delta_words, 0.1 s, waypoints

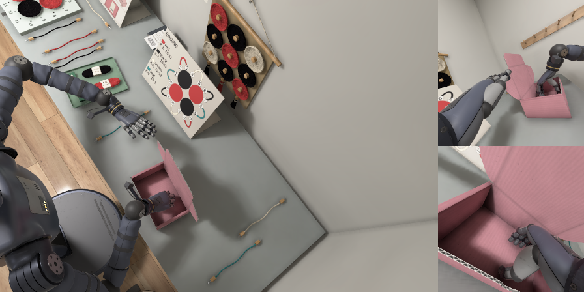R -31 1352 221, 0 100 1, 86 -1 51, 59, tips 18 10 124, 21 84 125, 4 84 125, -13 85 122, -28 87 109. L -138 1245 466, 45 67 -59, -66 70 29, 28, tips 56 -104 74, 26 -141 100, 4 -153 102, -18 -145 97, -39 -121 88. Camera 2169, 16 93 34, 99 -17 0

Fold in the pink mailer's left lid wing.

R down 17 near 2 tipaway 0 open 1t495498500i500500500m500500500r500500500l500500500 L right 59 up 22 away 14 tipnear 12 ccw 13 tipleft 2 open 1t501500500i500497496r500500500l500499497
